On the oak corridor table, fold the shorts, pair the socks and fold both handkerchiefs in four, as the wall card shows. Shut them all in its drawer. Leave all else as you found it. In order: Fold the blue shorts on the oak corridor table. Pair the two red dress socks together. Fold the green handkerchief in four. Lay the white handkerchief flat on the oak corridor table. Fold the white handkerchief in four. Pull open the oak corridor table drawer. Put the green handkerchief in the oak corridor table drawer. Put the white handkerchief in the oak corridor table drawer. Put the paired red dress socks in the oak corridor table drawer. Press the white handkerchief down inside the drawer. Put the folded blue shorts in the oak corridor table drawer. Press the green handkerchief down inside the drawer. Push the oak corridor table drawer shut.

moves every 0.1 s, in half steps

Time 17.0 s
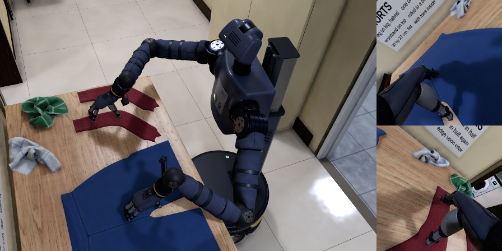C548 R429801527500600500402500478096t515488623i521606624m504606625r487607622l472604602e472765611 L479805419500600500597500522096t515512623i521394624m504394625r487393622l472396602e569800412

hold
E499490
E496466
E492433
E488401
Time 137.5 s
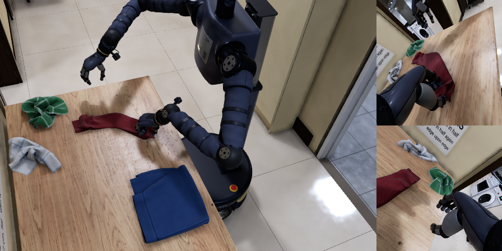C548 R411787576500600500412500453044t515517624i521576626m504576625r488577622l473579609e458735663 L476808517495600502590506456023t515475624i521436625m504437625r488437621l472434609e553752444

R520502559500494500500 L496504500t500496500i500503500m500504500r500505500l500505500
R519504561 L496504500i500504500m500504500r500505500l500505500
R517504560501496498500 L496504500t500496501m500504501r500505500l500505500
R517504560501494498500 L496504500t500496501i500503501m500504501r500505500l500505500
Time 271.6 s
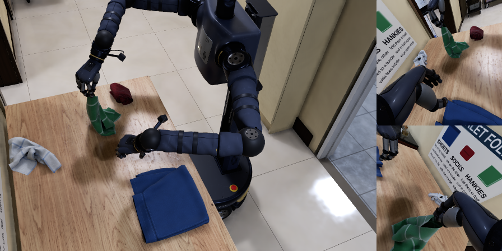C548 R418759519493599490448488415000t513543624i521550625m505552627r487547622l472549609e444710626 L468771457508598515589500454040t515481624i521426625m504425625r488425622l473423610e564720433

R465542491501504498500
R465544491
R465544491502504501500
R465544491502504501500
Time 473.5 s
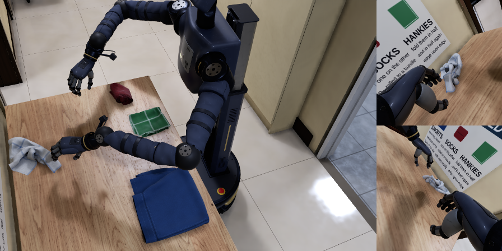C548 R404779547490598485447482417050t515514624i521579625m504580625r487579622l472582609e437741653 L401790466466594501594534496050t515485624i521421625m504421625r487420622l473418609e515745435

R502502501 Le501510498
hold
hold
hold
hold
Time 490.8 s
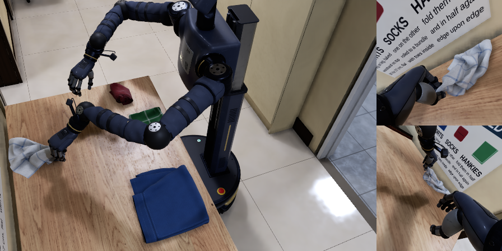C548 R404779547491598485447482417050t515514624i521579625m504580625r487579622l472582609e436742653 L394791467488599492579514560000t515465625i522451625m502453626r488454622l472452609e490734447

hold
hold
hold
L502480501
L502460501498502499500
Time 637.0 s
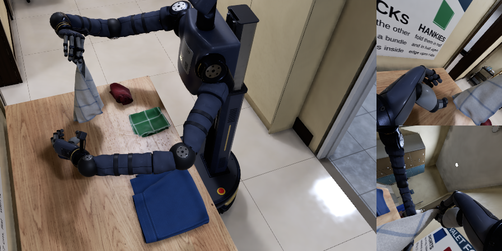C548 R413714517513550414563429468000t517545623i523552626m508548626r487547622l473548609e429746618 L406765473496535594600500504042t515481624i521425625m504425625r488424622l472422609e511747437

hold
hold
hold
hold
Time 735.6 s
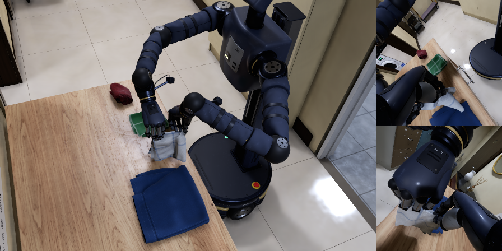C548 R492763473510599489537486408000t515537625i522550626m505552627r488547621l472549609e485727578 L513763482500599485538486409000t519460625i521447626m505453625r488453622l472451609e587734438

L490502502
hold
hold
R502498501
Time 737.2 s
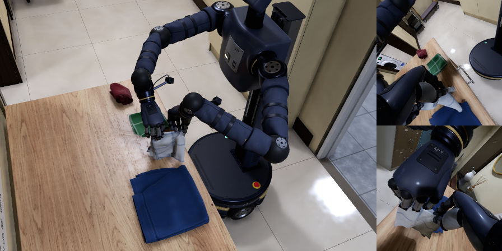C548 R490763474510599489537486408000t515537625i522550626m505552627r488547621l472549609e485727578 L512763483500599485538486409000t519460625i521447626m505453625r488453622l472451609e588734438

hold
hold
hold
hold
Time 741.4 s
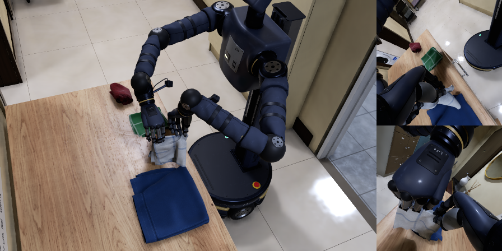C548 R492766471515596476536472411000t515537625i522550626m505552627r488547621l472549609e484730580 L513766480507595470538470413000t520460625i521447626m505453625r488453622l472451609e585733438

R500520500482502491500e490530522 L500518500482500491500
R499520502483500494500e492532521 L501520503482500491500
R497524507485500495500e493536523 L498524508483498494500
R497528512486502493500e492538525 L497530512485498495500
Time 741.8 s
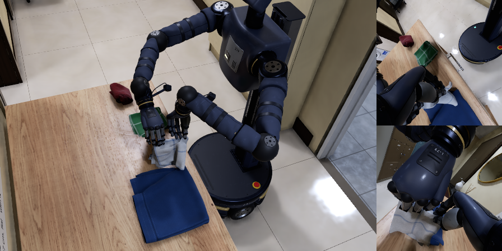C548 R491770471520591465533460415000t515537625i522550626m505552627r488547621l472549609e482737585 L513771480512590459537457417000t520460625i522447626m505453626r488453622l472451609e579734440

R493532514486502493500e495546529 L495532515486500493500
R492532516487500494500 L494532517486500493500
R492532516491500496500 L492530516490500497500t500467483
R492528516 L494528517494500499500
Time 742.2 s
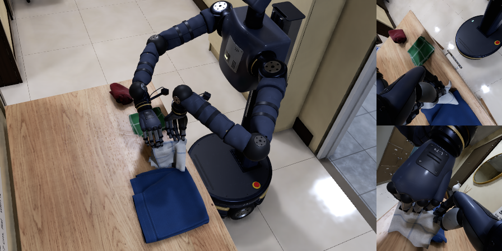C548 R490777474523588457531452418000t515537625i522550626m505552627r488547621l472549609e482747591 L511777483515586451535449422000t520459625i522446627m505452626r488453622l472451609e573736441

R494526517498500499500 L496528518
R494524517498500499500 L493526519498500499500
R491524518498500499500 L491524518
R492520516 L491520518
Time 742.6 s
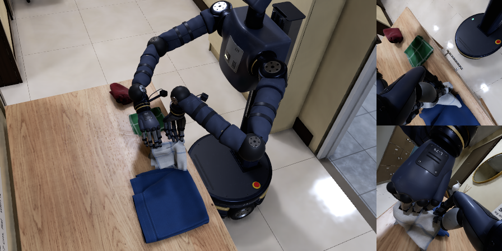C548 R489782478523587456531451419000t515537625i522550626m505552627r488547621l472549609e482751595 L510782487516585450535448422000t520459625i522446627m505453625r488453622l472451609e570739443

R496514513498500499500 L496514513500500500500
R496508509 L498508508
R498504504 L500504504
hold
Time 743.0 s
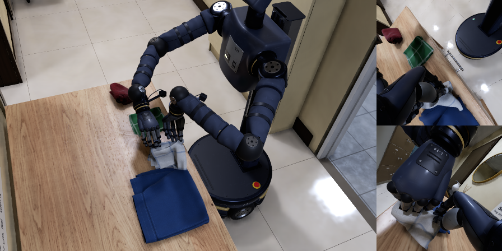C548 R488784479523586456531450419000t515537625i522550626m505552627r488547621l472549609e482753597 L510784488516585450535447422000t520459625i522446627m505453625r488453622l472451609e568740444

R500500500
hold
hold
R497506505 L499506506
R495512511 L497512512
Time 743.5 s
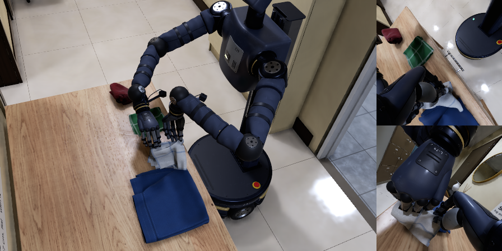C548 R488785480523587456531450419000t515537625i522550626m505552627r488547621l472549609e482754597 L509785489516585450535448422000t520459625i522446627m505453625r488453622l472451609e568740444

R494516517 L494516517
R490518520 L490520520
R490520522 L491522522
R491520522 L491520522
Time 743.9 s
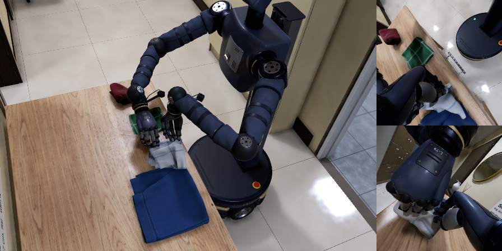C548 R486789484523587456531450419000t515537625i522550626m505552627r488547621l472549609e482757600 L508789493516585450535447422000t520459625i522446627m505453625r488453622l472451609e564743446

R491520522e498508519 L492520521
R490520522e498506519 L491520522
R490520522 L491520522
R491520522 L491520522
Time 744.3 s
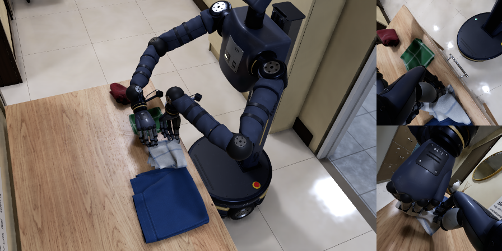C548 R484794489523587456530450419000t515537625i522550626m505552627r488547621l472549609e481759605 L506793498516585450535447422000t520459625i522446627m505453625r488453622l472451609e561745448

R492516521 L492516521
R494514517 L493514519
R493512514 L496512513
R495508511 L496508509
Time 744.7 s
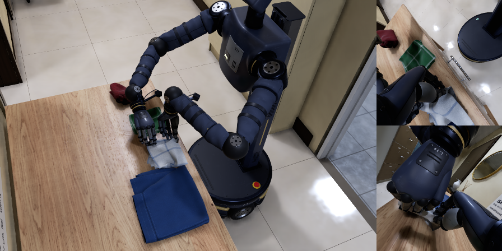C548 R483796493523586456530450419000t515537625i522550626m505552627r488547621l472549609e482761608 L504796501516585450535447422000t520459625i522446627m505453625r488453622l472451609e558747451

hold
hold
L502500501
hold
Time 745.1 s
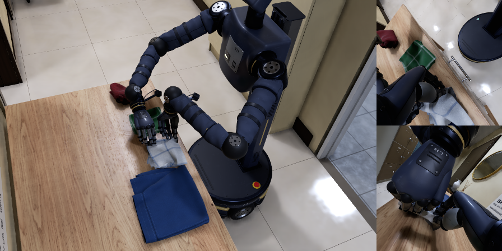C548 R482797493523586456531450419000t515537625i522550626m505552627r488547621l472549609e482761608 L504797502516585450535447422000t520459625i522446627m505453625r488453622l472451609e558748451

hold
R497504505 L497504505
R493510510 L497510510
R490514515 L495514515
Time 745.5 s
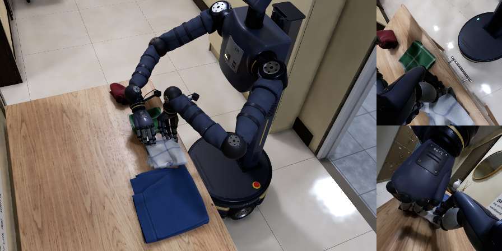C548 R482798494523587456531450419000t515537625i522550626m505552627r488547621l472549609e482762609 L503798503516585450535447422000t520459625i522446627m505453625r488453622l472451609e557748452

R489516519 L493516519
R488516521 L493516523
R488516521 L493516523
R490516522 L493516523
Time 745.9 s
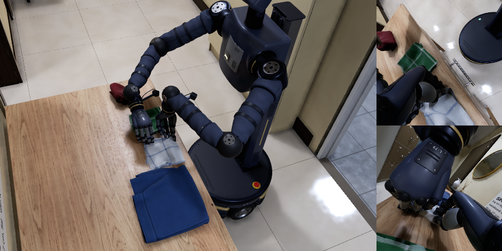C548 R480802499523586456531450419000t515537625i522550626m505552627r488547621l472549609e483764612 L502801508516585450535447422000t520459625i522446627m505453625r488453622l472451609e554751454

R490514522 L494516522
R489512519 L495514520
R490510517 L493510519
R491506514 L495508515
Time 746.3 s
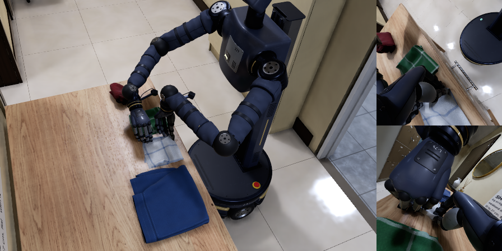C548 R478804503523587456531450419000t515537625i522550626m505552627r488547621l472549609e483766615 L500804512516585449535447422000t520459625i522446627m505453625r488453622l472451609e551753457

R494504508e497496505 L499506511
hold
hold
R497498501 L502500501
hold
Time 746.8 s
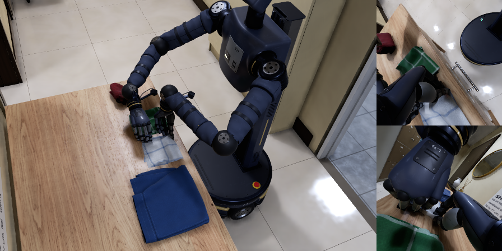C548 R477805503523587456531450419000t515537625i522550626m505552627r488547621l472549609e483765616 L500805513516585450535447422000t520459625i522446627m505453625r488453622l472451609e550753458

hold
hold
hold
Rt503528487i497485493m500491495r499503501l500503500 Lt499473487i498517493m500505496r499496500l499497500
Rt501510496i499502500m499504498r500507500l499512501 L502500501t497493496i499500499m499492500r499487501l498489501
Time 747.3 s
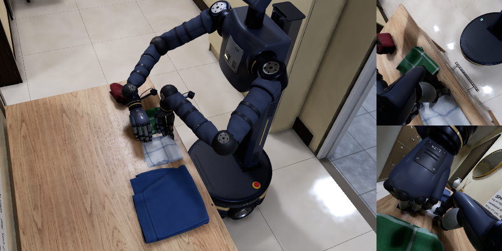C548 R477805503523587456531450419000t515538624i522552626m505553627r487549622l472550609e483765616 L500805513516585450535447422000t520459625i521446627m505452625r487451622l472449609e550753458

R497498501t500491499i499513500m499509497r499518501l499518501 Lt495512499i500488499m499482500r499483500l500482501
Rt500485500i499516499m499514499r500515500l500519500 Lt495517500i501485500r500483501l500484500
Rt499482502i499516499m500514500r501509499l501511499 Lt496519501i501484500m500487500r501491499l501491499
Rt500491501i500509500m500509501r501507499l501506499 Lt499509500i500493499m500492500r501493499l501493499
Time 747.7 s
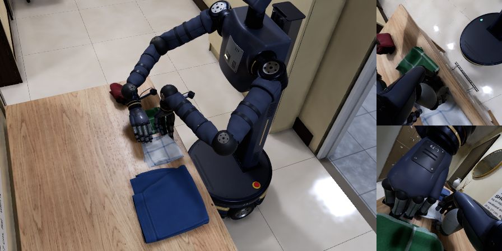C548 R477804504523587456531450419029t515524624i521569625m504568625r488564621l472570609e483765616 L500805513516585450535447422029t515475624i521430626m504433625r487433622l472432609e550753458

Rt500498500i500502500m500503500 Li500499499m500496500
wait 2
Lt500500501
L499498502
R499498502 L498498504
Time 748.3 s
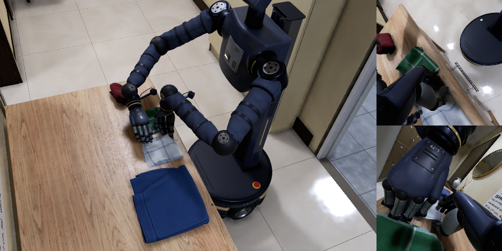C548 R477804504523587456531450419030t515524624i521569626m504570625r488569621l472572609e483765616 L500804513516585450535447422030t515476625i521430625m504431625r488430621l472428609e550753458

L498498504
R498498504
L499498502
hold
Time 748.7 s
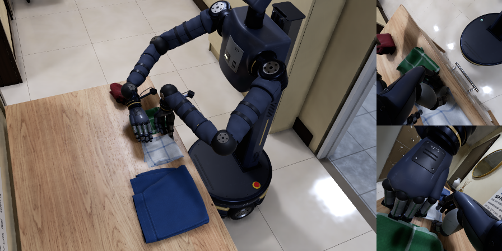C548 R477804504523587456531450419030t515524624i521569626m504570625r488569621l472572609e483765617 L499804514516585450535448422030t515476625i521430625m504431625r488430621l472428609e549753459

hold
R495488511504500502500 L497490512502500501500
R492476521507500503500 L492478521507500503500
R489464523513498506500 L492464525513500506500e497486496
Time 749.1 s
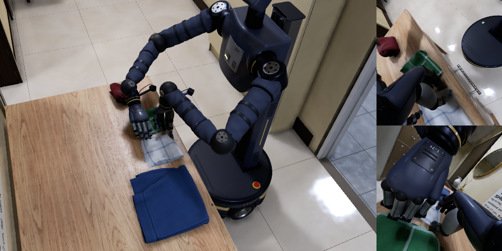C548 R475801507522588459531454417030t515524624i521569626m504570625r488569621l472572609e481763619 L498801517515587453536451421030t515476625i521430625m504431625r488430621l472428609e548753459

R491456518517498506500 L495454520519500507500
R493448510521498508500 L498448513524502509500
R497448507524500509500 L501450507525500512500
R496452509518504509500e477434502 L505454503520494510500
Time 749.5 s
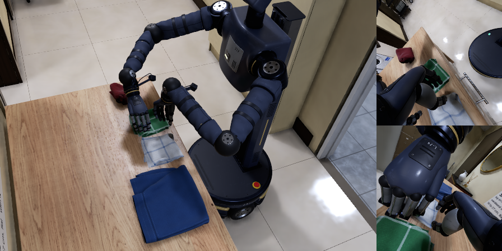C548 R474791510516595473534469411030t515524624i521569626m504570625r488569621l472572609e476750619 L498791520508594468539467414030t515476625i521430625m504431625r488430621l472428609e552750456

R495458515511510505500 L507458499514486507500
R494464522506512505500 L510460494510480507500
R492466525505514504500 L516462485508478506500
R490466526503516504500 L522464477508476506500
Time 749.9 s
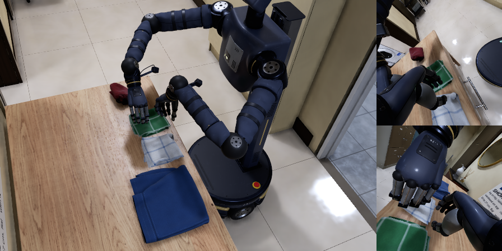C548 R472783515511597476526474407030t515524624i521569626m504570625r488569621l472572609e473741624 L500782518507597476552476418030t515476625i521430625m504431625r488430621l472428609e557748451

R489468528504516502500 L526466470508476506500
R487470531504516502500 L531468464508478506500
R487472536503516504500 L535470459509478504500
R486476538503516504500 L539472452509476504500
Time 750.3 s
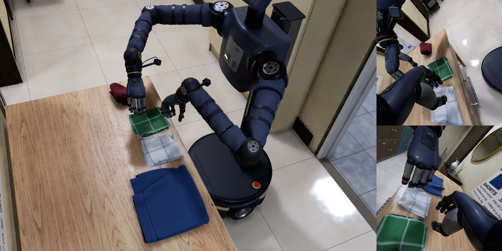C548 R469777522506597477515477404030t515524624i521569626m504570625r488569621l472572609e472734632 L507776510506598484567484427030t515476625i521430625m504431625r488430621l472428609e569746445

R485480540503514504500 L541476447508476506500
R484484537504514502500e503472535 L541480447506480505500
R486488533504512502500 L538484449505482504500
R489492528501508503500 L531490459505486503500
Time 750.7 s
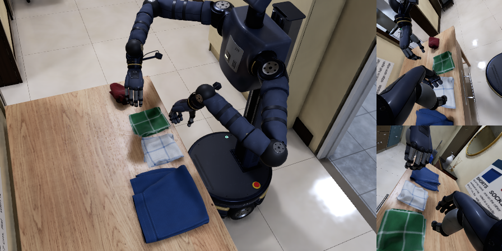C548 R466774529502598479506479402030t515524624i521569626m504570625r488569621l472572609e473729640 L515772499504599489578490438030t515476625i521430625m504431625r488430621l472428609e588741439

R492496521502506501500 L521494470504490502500
R497498512 L510496483
hold
R498502499500500500500 L500500500
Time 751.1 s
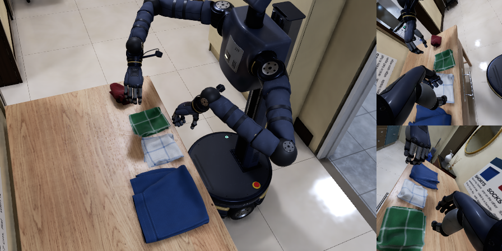C548 R465773531501598479504479402030t515524624i521569626m504570625r488569621l472572609e474728643 L517771496504599491579491440030t515476625i521430625m504431625r488430621l472428609e596738438

hold
hold
hold
B497500500
B487500500
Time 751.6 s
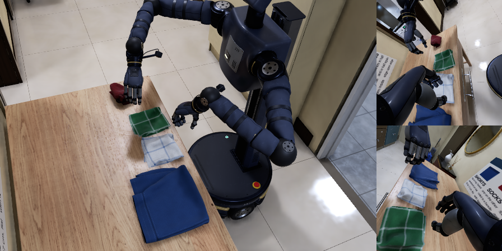C548 R465774531501598479504479402030t515524624i521569626m504570625r488569621l472572609e474728643 L518771496504599490579491440030t515476625i521430625m504431625r488430621l472428609e596738438

B473500501
B459500502
R511492505 B448500503
B441500503
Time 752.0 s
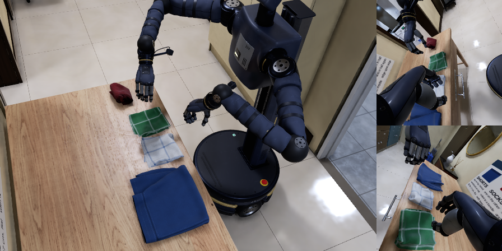C548 R480774538501598479504479402030t515524624i521569626m504570625r488569621l472572609e489728649 L532771503504599490579491440030t515476625i521430625m504431625r488430621l472428609e610738444

B438500503
B439500502
B444500501
B452500501
